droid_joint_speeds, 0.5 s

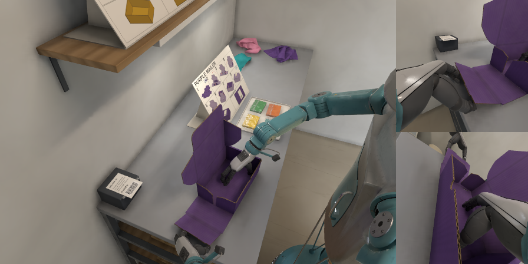R joints 57 29 -75 95 48 -48 10, 482 -28 795, 3 2 -100, 57 82 3, 96, tips 15 -11 122, 21 106 124, 4 106 125. L joints 23 58 -37 88 101 -31 1, 492 284 803, -3 -66 -75, -100 4 0, 66, tips 15 -6 125, 21 -87 125, 4 -87 125. Torso joints 297. Base. Camera 279 606 1667, 38 -62 -68, -86 -50 -2

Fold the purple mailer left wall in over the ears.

[0.00, 0.00, 0.00, 0.00, 0.00, 0.00, 0.00, 0.10, 0.000, 0.000, 0.000, 0.000, 0.000, 0.000, 0.000, 0.000, 0.000, 0.26, 0.00, -0.27, 0.43, -1.15, -0.06, 1.04, 0.31, 0.000, 0.000, 0.000, 0.000, 0.000, 0.000, 0.000, 0.000, 0.000, 0.000, 0.000, 0.000, 0.000]
